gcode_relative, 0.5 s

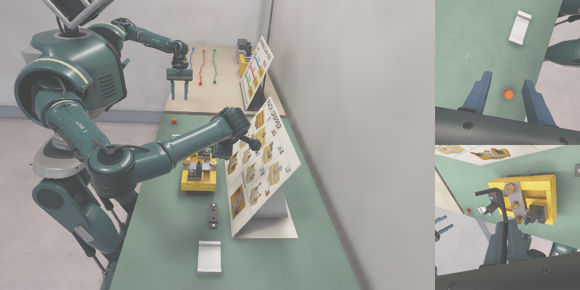R 457 -150 195, -19 63 -75, -6 -77 -64, 4. L 303 333 145, 3 -44 -90, -99 -12 3, 43. Base. Camera 435 -957 705, 3 85 -53, 100 -1 5

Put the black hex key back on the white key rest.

T1 G91 G1 X-4.4 Y-49.2 Z-17.8 A-15.5 B4.9 C-13.8 S0.5
T2 G91 G1 X-34.3 Y34.6 Z-70.1 A1.4 B-1.2 C19.0 S43.3
